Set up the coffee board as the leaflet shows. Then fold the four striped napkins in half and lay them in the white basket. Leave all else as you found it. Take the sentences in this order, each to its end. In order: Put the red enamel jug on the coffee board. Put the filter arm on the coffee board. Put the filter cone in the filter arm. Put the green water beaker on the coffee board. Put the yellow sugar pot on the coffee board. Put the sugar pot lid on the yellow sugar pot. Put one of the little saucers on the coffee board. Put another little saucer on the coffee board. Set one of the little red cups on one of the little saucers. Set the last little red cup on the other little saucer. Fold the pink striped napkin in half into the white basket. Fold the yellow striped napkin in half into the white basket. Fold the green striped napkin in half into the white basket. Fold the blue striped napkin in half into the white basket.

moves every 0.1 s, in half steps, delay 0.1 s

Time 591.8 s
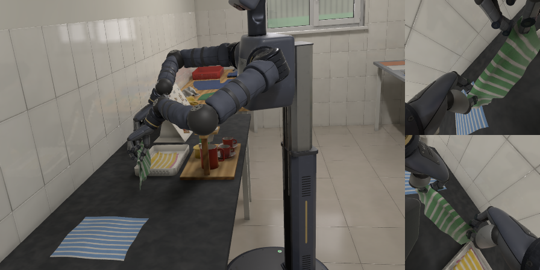C518 R428621639499600500404499471000t519544622i524558626m510556626r490543556l478542551e461554725 L428630594497597478599500487000t516455622i522442625m508444625r490457556l478459551e493578530

R504500511500494500500 L514498511500494502500
R505500515500492500500 L517498516500492502500e492500511
R506498520500490500500 L523498521500490500500
R508498522500488500500 L524498523500488500500
R508500522500488500500t500525487 L528500524500488500500
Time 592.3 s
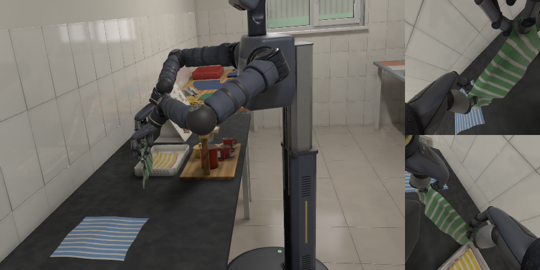C518 R429621643499600500406499465000t519544622i524558626m510556625r490543556l478542551e464553731 L433629598498597478600501494000t517455622i522442625m508444625r490457556l478459551e491579533

R508500520500488500500 L528500524500488500500
R508500520500488500500 L528498524500486498500
R508500522498486500500 L526498523498486498500
R508500522498486500500 L526500525498488500500
R508500522500488500500 L528500526500488500500i498517493
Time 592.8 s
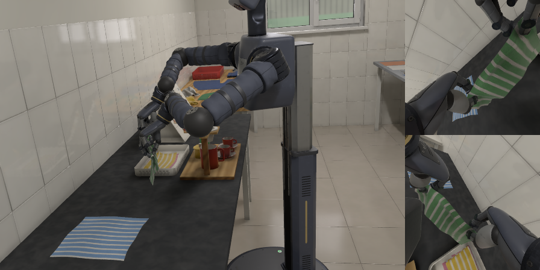C518 R431621648499600499411499454000t519544622i524558626m510556625r490543556l478542551e469553738 L440629604501597477600501506000t517455622i522442625m508444625r490457556l478459551e488583540

R508498520500488500500 L528498526500488500500
R507498518500488500500 L526498523500488500500
R507500518500488500500 L523500521500488500500t502476488e489506526
R505500515500490500500 L519500518500490500500
R504500511500494500500 L514498513500494500500
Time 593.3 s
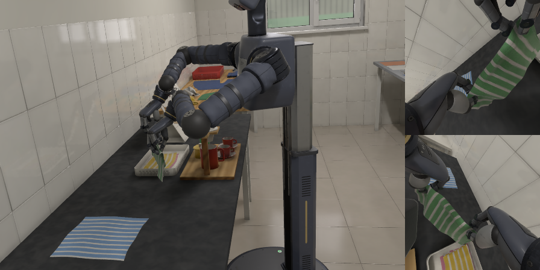C518 R433621653499600499416499445000t519544622i524558626m510556625r490543556l478542551e472552743 L446629610503597478599501516000t517455622i523442625m508445625r490457556l478459551e487585545

R503500507500496500500 L510500510500496500500m497514493
hold
hold
Lm501514492
hold
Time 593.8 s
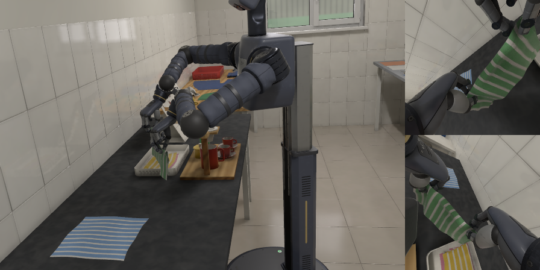C518 R434621654499600499418499442000t519544622i524558626m510556625r490543556l478542551e474552745 L448629612503597478598501520000t516455622i523442626m504445625r490457556l478459551e486586548

hold
hold
B500500498
B500500490
B500500476
